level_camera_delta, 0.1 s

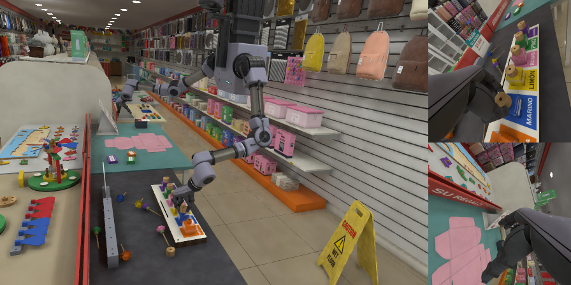R -626 417 2065, 16 82 56, -86 -16 48, 96, tips 15 -12 123, 26 105 124, 5 106 125, -16 106 122, -40 102 103. L -84 650 1128, 0 100 -2, 88 -1 -48, 25, tips 15 -26 124, 22 -67 125, 5 -64 125, -12 -43 56, -28 -40 51. Base. Camera 745, 2 28 96, 100 -8 0

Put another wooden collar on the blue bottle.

R500500500 L500501501501557499485t501484496i499512497m500506497r500501501l500501501 B500500500
